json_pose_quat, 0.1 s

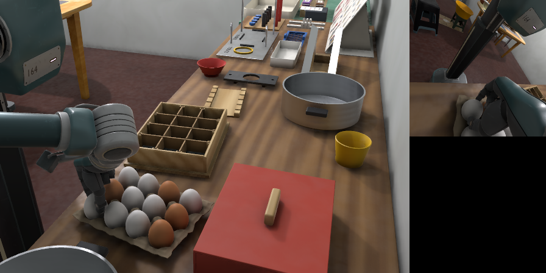R 351 -201 53, 0 0 -100, -80 60 0, 19, tips 15 23 124, 15 71 125, 6 43 71, -10 40 63, -21 39 57. Base. Camera 751 -740 566, -27 82 -50, 95 31 0
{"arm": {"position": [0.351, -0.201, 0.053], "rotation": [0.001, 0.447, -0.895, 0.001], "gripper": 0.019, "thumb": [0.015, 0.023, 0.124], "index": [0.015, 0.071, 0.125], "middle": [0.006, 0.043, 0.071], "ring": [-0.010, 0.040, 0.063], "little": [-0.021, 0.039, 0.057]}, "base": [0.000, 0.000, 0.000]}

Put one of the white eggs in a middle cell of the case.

{"arm": {"position": [0.352, -0.201, 0.071], "gripper": 0.004, "thumb": [0.017, 0.045, 0.118], "index": [0.018, 0.050, 0.119], "middle": [0.006, 0.043, 0.069], "ring": [-0.010, 0.040, 0.061], "little": [-0.020, 0.040, 0.055]}}
